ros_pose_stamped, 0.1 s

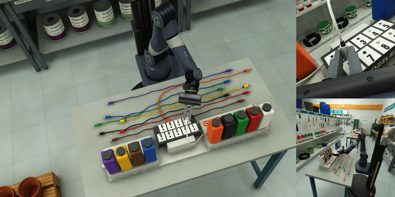R 536 24 129, 84 -44 -33, -46 -89 1, 13. Base. Camera 1222 -237 1443, -55 7 -83, 27 96 -10
pose: {position: {x: 0.5356, y: 0.0244, z: 0.1287}, orientation: {x: 0.792, y: -0.192, z: 0.562, w: 0.143}}
gripper: {position: 0.0133}
base: {forward: 0.0000, left: 0.0000, turn_left: 0.000}

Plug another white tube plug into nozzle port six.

pose: {position: {x: 0.5336, y: 0.0258, z: 0.1220}, orientation: {x: 0.761, y: -0.184, z: 0.602, w: 0.154}}
gripper: {position: 0.0000}
